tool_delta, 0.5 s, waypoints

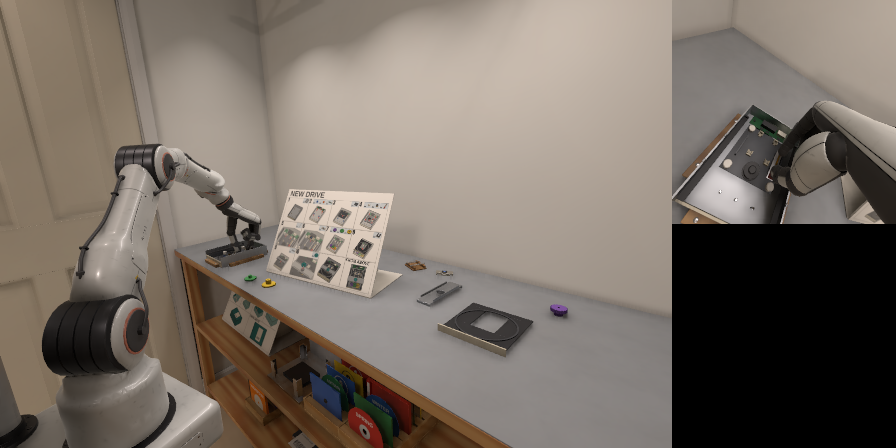R -384 374 1265, -11 99 1, 74 8 67, 8, tips 21 45 176, 22 87 178, 9 62 106, -14 57 94, -30 56 85. Base. Camera 419, -2 23 97, 100 7 0

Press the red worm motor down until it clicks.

R498500513500500500498t500502501i500500500m500500500r500500500l500500500 B500500500
